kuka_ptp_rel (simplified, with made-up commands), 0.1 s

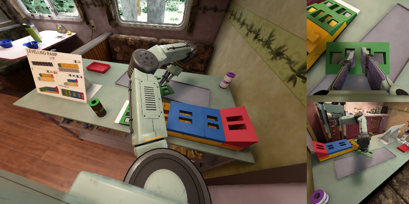R joints -29 109 110 68 -101 -113 24, 779 85 92, -33 49 -81, 83 56 0, 17. Torso joints 619. Base. Head 14 50. Camera 231 19 544, 62 15 -77, 24 -97 0

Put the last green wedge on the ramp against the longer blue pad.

PTP_REL {A1 -0.51, A2 0.69, A3 1.18, A4 -0.78, A5 -2.73, A6 -0.16, A7 -2.64}
GRIP(0.0)
